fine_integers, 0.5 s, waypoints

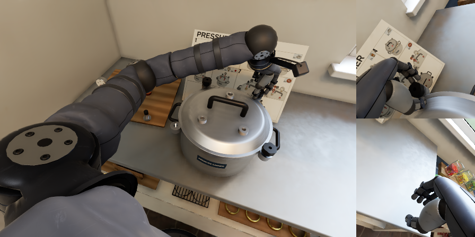R 482 -298 98, 0 0 -100, 96 27 0, 34, tips 16 22 124, 21 71 125, 4 72 125, -13 72 121, -28 74 109. L 619 132 180, 0 0 -100, -98 18 0, 37, tips 16 -21 124, 24 -72 125, 6 -72 125, -10 -40 66, -22 -39 60. Base. Head 41 50. Camera 108 53 559, 49 42 -76, 66 -75 0
48220,-29842,9798,19002,24987,-40,3415,1552,2231,12388,2136,7137,12532,412,7156,12528,-1257,7190,12132,-2771,7383,10926,61866,13178,17958,20116,-24118,30,3659,1561,-2060,12448,2397,-7224,12542,646,-7214,12543,-1015,-4037,6638,-2152,-3868,5984,0,0,0,7190,8687

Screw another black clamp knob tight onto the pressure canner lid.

48196,-30019,9747,19007,24994,-27,3443,1549,2239,12388,2154,7209,12494,413,7152,12531,-1255,7193,12129,-2751,7261,10922,61662,12765,17998,20092,-24152,-14,3569,1446,-2169,12426,2392,-7236,12551,626,-7232,12529,-1019,-4044,6654,-2128,-3866,5982,17,0,5,7157,8691
